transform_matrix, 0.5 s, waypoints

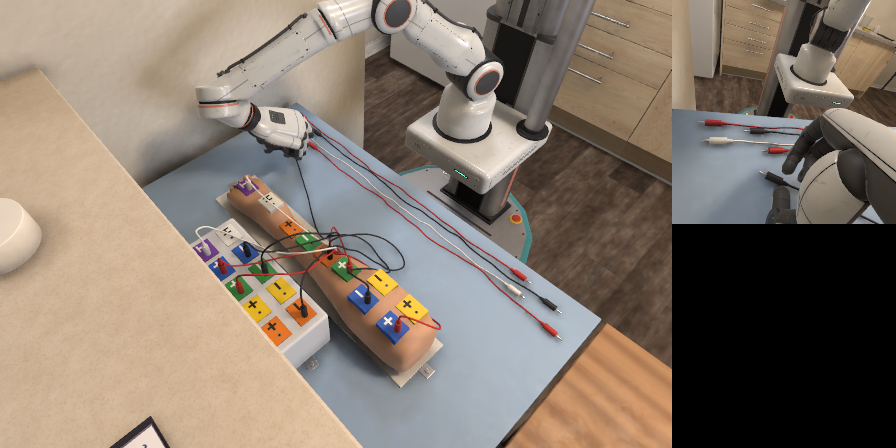R 523 -234 33, -13 -22 -97, -87 50 0, 8, tips 24 46 155, 25 88 157, 9 61 105, -14 57 94, -31 55 85. Base. Camera 1013 553 860, -39 -48 -79, -74 67 -3
matrix: -0.479 -0.868 -0.130 0.523 -0.839 0.496 -0.224 -0.234 0.259 0.002 -0.966 0.033; gripper: 0.008; thumb: 0.024 0.046 0.155; index: 0.025 0.088 0.157; middle: 0.009 0.061 0.105; ring: -0.014 0.057 0.094; little: -0.031 0.055 0.085
base: 0.000 0.000 0.000

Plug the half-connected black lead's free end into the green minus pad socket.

matrix: -0.471 -0.873 -0.130 0.504 -0.841 0.488 -0.233 -0.230 0.267 0.000 -0.964 -0.004; index: 0.025 0.089 0.157; middle: 0.009 0.062 0.105; little: -0.030 0.055 0.085
